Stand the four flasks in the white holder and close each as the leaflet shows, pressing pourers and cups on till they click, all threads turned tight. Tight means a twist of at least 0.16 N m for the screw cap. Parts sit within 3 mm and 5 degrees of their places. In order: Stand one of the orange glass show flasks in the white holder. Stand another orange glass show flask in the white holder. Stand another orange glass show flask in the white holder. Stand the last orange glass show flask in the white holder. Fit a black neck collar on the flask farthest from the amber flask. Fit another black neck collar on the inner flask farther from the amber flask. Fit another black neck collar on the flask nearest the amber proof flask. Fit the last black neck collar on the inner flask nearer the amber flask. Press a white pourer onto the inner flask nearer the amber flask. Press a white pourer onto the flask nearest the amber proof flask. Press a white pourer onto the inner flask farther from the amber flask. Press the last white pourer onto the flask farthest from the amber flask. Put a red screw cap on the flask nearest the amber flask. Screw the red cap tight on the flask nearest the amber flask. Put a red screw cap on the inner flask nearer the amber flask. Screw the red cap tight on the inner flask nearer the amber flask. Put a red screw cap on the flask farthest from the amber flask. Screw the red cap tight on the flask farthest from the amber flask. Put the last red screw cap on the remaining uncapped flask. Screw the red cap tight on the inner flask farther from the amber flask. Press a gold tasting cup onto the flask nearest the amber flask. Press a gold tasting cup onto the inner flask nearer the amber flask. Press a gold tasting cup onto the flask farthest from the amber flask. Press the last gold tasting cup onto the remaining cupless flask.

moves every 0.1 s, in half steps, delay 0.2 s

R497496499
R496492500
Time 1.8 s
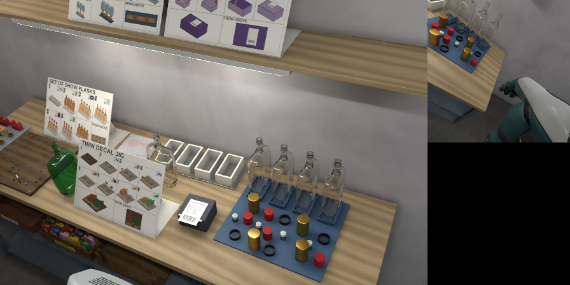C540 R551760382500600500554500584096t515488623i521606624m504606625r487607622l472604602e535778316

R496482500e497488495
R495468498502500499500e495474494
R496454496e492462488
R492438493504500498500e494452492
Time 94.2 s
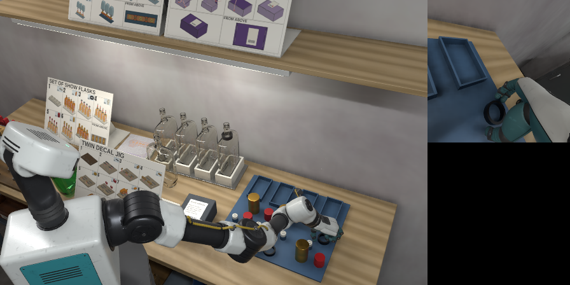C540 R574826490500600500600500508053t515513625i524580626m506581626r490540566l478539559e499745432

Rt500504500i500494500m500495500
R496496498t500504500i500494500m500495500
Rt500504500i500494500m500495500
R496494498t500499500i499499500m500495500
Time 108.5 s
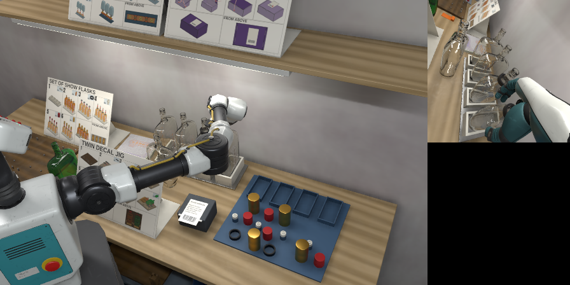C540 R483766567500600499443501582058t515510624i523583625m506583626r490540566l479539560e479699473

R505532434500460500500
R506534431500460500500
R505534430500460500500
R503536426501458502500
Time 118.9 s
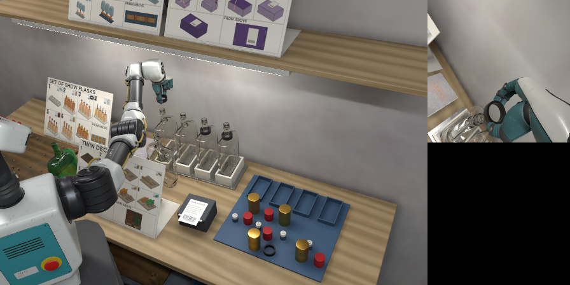C540 R424745618500600500505500600038t515519624i523572625m507572626r490543556l478542551e411712516

hold
hold
hold
R502496492
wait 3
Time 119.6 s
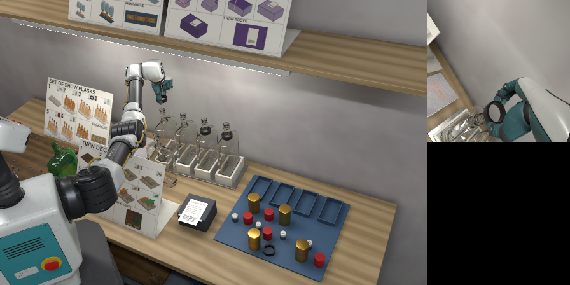C540 R424746618500600500505500600038t515519624i523572625m507572626r490543556l478542551e411713516

R491518489
R485538483
R486558485
R493560492
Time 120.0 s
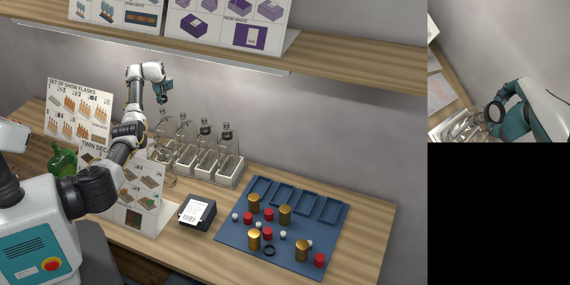C540 R424748617500600500505500600038t515519624i523572625m507572626r490543556l478542551e412717515

R498560497
R500554496
R500544496
R499540494
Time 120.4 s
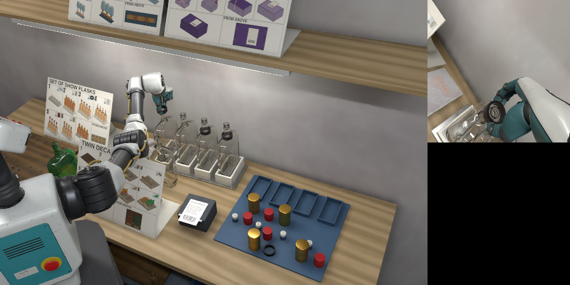C540 R423759616500600500505500600038t515519624i523572625m507572626r490543556l478542551e412721513

R498534497
R498530497
R498522497
R499518494
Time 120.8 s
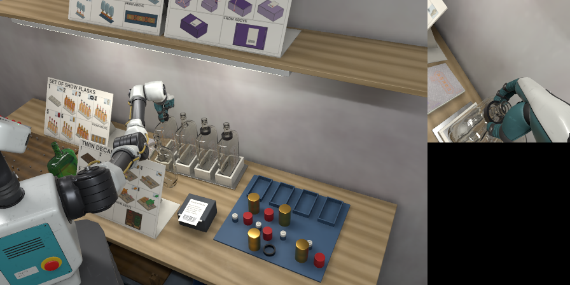C540 R423769616500600500505500600038t515519624i523572625m507572626r490543556l478542551e411723512

R499510494
hold
hold
Rt500514497i499493498m500494498
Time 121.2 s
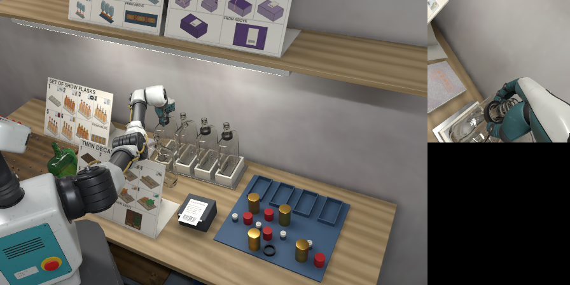C540 R423773616500600500505500600038t515519624i523572625m507572626r490543556l478542551e411723513

Rt500505500i500498500m500498500
Rt500499500i500501500m500501500
Rt500497500i500503500m500503500
Rt500495500i500505500m500505500
Rt500491500i500510500m500512500r500498504l500498504
Rt500495500i500508500m500512500l500499503
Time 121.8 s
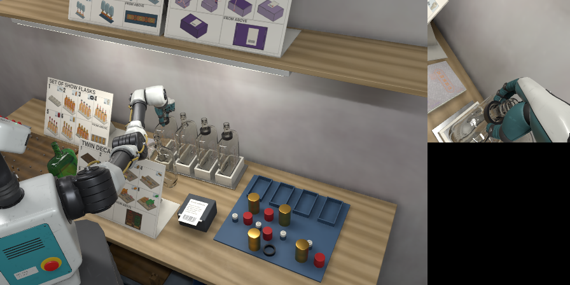C540 R423773616500600500505500600042t515516625i524574625m507573626r490543556l478542551e411723513

Ri500504500m500510499r500498507l501498506
Rt500501500m500501500r500500504
Rm500497500r500500504l500500503
Rr500500502l500500502
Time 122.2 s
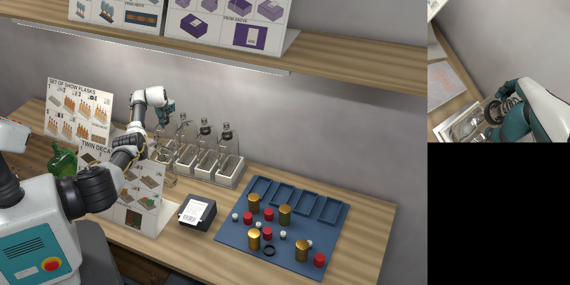C540 R423774616500600500505500600059t515510625i524583625m507586625r490541560l478540555e411723513

Rr500500502l500500502
Rr500500502
hold
R500486496r500499501
R500470496
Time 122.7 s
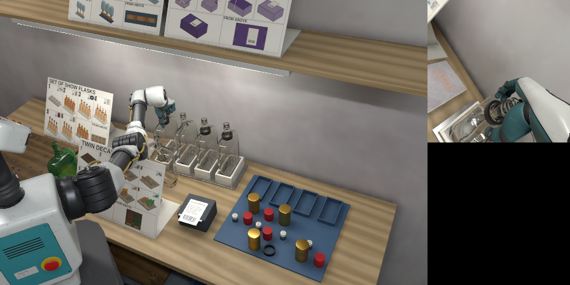C540 R423774616500600500505500600057t515511625i524583625m507583625r490541565l478539559e411723513

R500452496
R499442494
R499432494
R499422494
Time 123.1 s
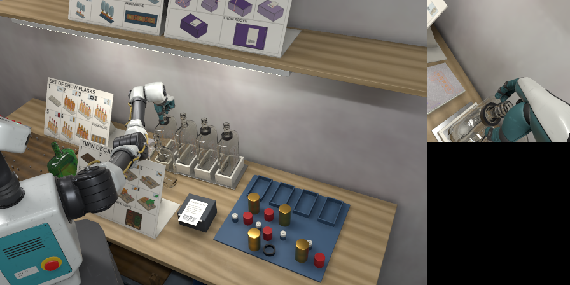C540 R423768616500600500505500600057t515511625i524583625m507583625r490540566l478539559e411723513

R500422496
R498436497
R498458497
R498478497
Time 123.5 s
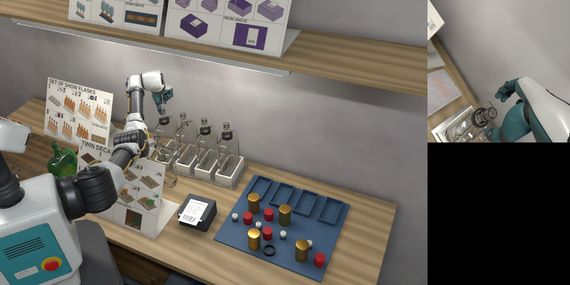C540 R423754616500600500505500600057t515511625i524583625m507583625r490540566l478539559e412721513

hold
hold
hold
B500502496
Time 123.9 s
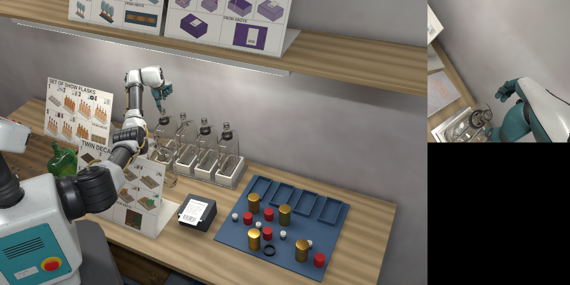C540 R423750616500600500505500600057t515511625i524583625m507583625r490540566l478539559e412718514

B500509484
B501519467
B502528452
B503535441
B503538435
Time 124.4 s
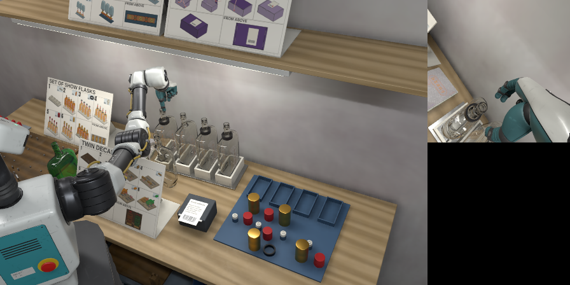C540 R430751613500600500510500600057t515511625i524583625m507583625r490540566l478539559e413719511

B503538433
B503536436
B502531446
B501522461
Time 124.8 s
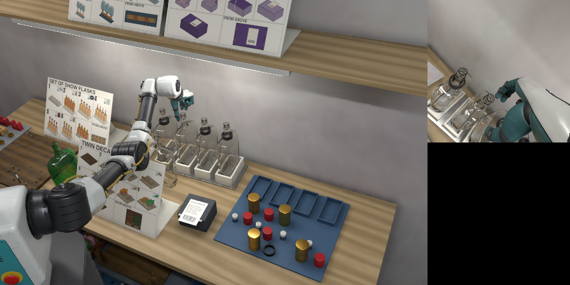C540 R448750592500600500528500596057t515511625i524583625m507583625r490540566l478539559e414719496

B501512478
R503498497
hold
hold
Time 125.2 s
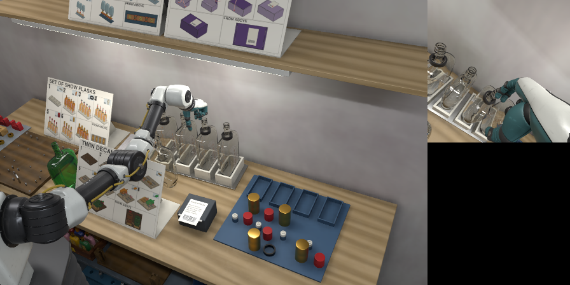C540 R460750577500600500540500592057t515511625i524583625m507583625r490540566l478539559e414718486

hold
hold
hold
hold
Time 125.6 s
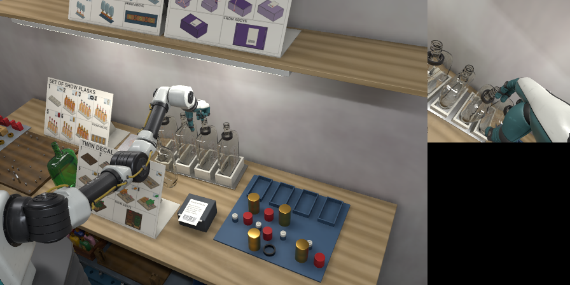C540 R461751578500600500540500592057t515511625i524583625m507583625r490540566l478539559e414719486

hold
hold
hold
hold
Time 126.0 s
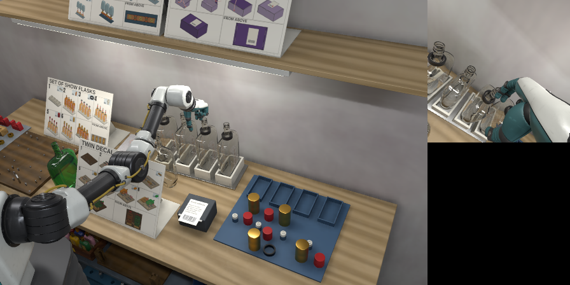C540 R460750578500600500540500592057t515511625i524583625m507583625r490540566l478539559e414719486

R508506481500502500500
R522518463500504500500
R540534440500508500500
R552542426500510500500
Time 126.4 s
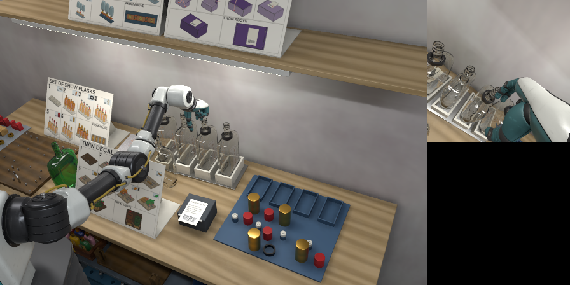C540 R461751577500600500540500592057t515511625i524583625m507583625r490540566l478539559e415720485

R559550414500512500500
R560550412500510500500
R557550413500510500500
R556548411500510500500
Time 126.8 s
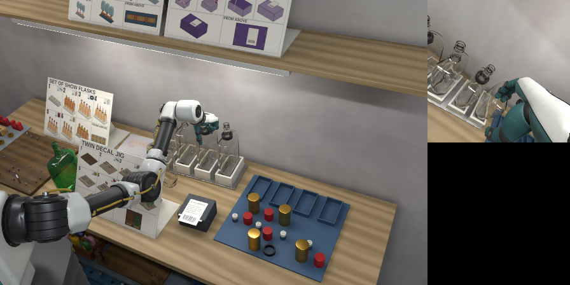C540 R471760564500600500546500589057t515511625i524583625m507583625r490540566l478539559e424732473

R556548411500512500500
R557550410500512500500
R557550410500512500500
R555548409500510500500
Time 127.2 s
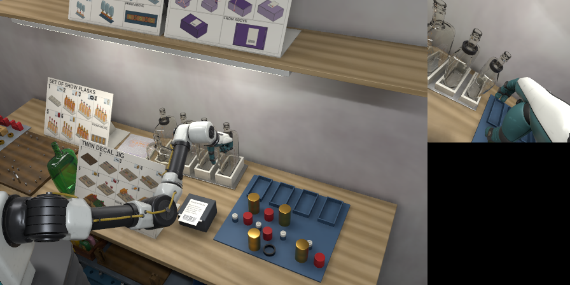C540 R483771546501600500552500585057t515511625i524583625m507583625r490540566l478539559e437739454

R555548409502510501500
R557548407499512502500
R555546409499512502500
R555546409500512500500
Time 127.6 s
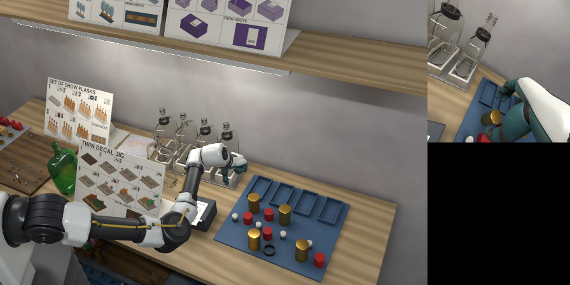C540 R495781528501600500559500581057t515511625i524583625m507583625r490540566l478539559e448736434

R554546407500512500500
R553546404500512500500
R551542405500510500500
R549542404500510500500
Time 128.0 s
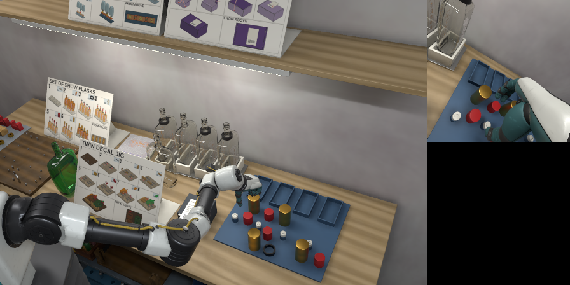C540 R508793508500600500566500575057t515511625i524583625m507583625r490540566l478539559e457724417

R549540404498512499500
R543536409498512499500
R529524431500508500500
R516512454500504500500
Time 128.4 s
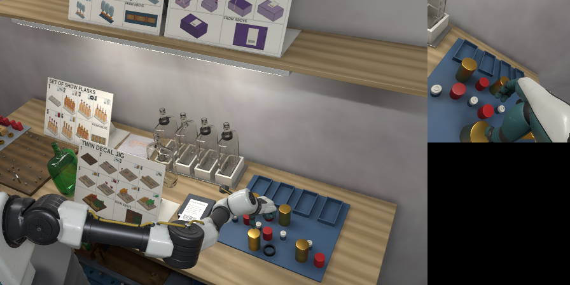C540 R519802489500600500572500570057t515511625i524583625m507583625r490540566l478539559e460718411

R507504475
R501500486498502499500
hold
R495496496
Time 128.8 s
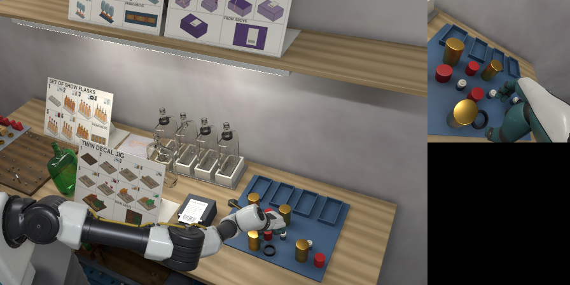C540 R523806481500600500574500568057t515511625i524583625m507583625r490540566l478539559e460717409

hold
R494494498
hold
hold
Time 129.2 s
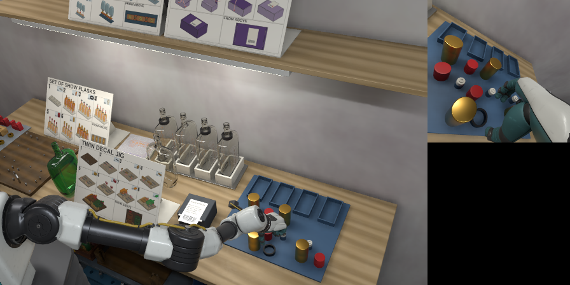C540 R523806480500600500574500567057t515511625i524583625m507583625r490540566l478539559e460718409

R494508501
R494526501
R494550501
R496562499
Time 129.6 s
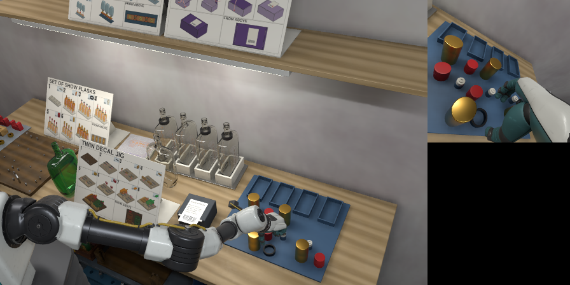C540 R524806480500600500574500567057t515511625i524583625m507583625r490540566l478539559e459719409

R493566499
R493558499
R494542501
R496528499
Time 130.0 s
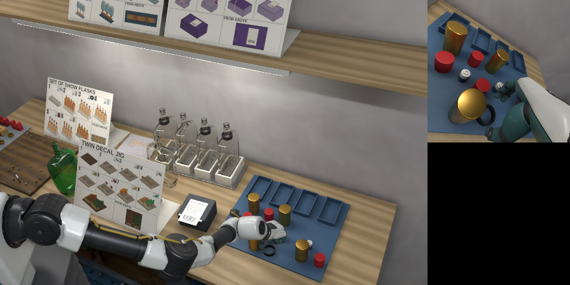C540 R523818480499600500574501567057t515511625i524583625m507583625r490540566l478539559e452735414

R497512497
hold
hold
hold
